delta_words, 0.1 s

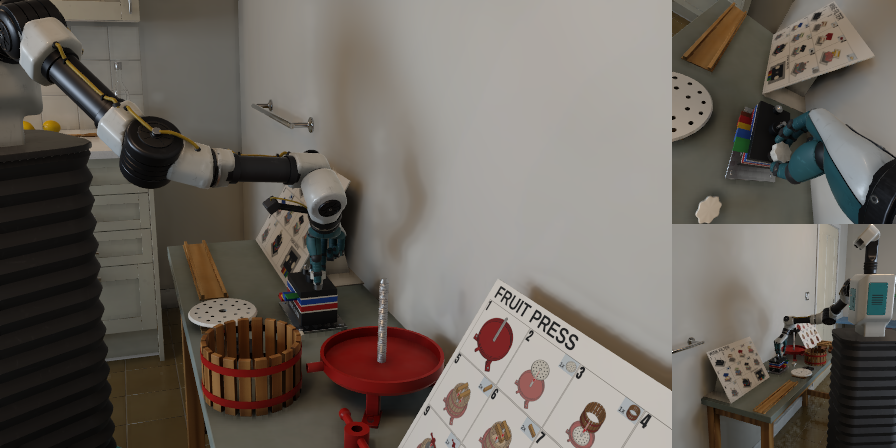R -32 479 1303, 0 100 0, 2 0 100, 28, tips 15 24 126, 25 67 127, 7 67 127, -10 40 66, -21 39 60. Base. Camera 596, 0 27 96, 100 -1 0

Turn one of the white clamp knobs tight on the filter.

R right 1 down 1 near 2 cw 9 close 16t503527489i497487494m499489493r500500498l500500498 B500500500
